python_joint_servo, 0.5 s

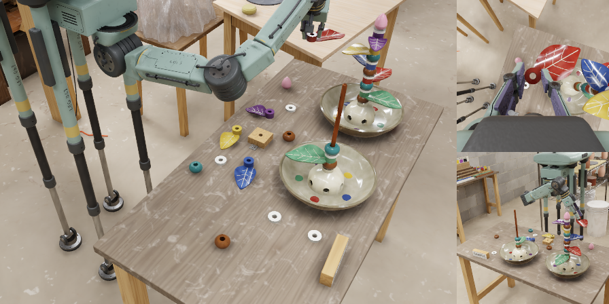R joints 3 93 -62 83 103 -90 -23, 632 443 284, -15 49 -86, 95 30 0, 31. Torso joints 593. Base. Camera 1155 -851 998, -40 63 -67, 84 55 0
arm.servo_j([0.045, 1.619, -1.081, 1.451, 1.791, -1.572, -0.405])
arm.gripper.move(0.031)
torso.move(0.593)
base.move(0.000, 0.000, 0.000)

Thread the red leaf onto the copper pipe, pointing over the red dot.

arm.servo_j([0.242, 1.704, -0.981, 1.502, 1.811, -1.619, -0.192])
arm.gripper.move(0.022)
